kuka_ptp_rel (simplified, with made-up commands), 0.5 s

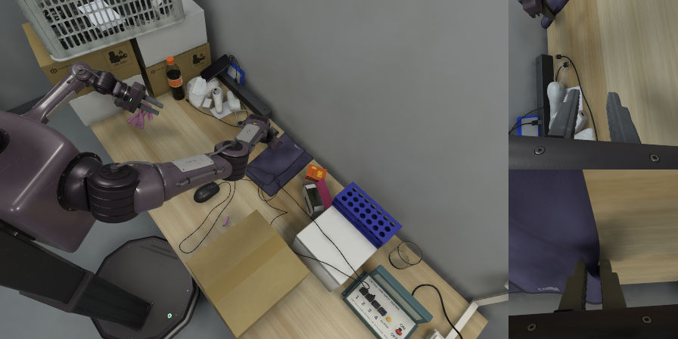R joints 62 36 -90 40 -34 -19 119, 678 -446 25, 45 -28 -85, 52 85 0, 13. L joints 32 19 -20 74 -73 -16 -53, 578 33 170, 22 -77 -60, -43 48 -77, 28. Torso joints 776. Base. Camera -109 -563 1080, 51 13 -85, 30 -95 3

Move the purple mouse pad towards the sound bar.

R: PTP_REL {A1 0.11, A2 -0.18, A3 -0.32, A4 2.77, A5 0.43, A6 -0.28, A7 -2.11}
R: GRIP(10.4)
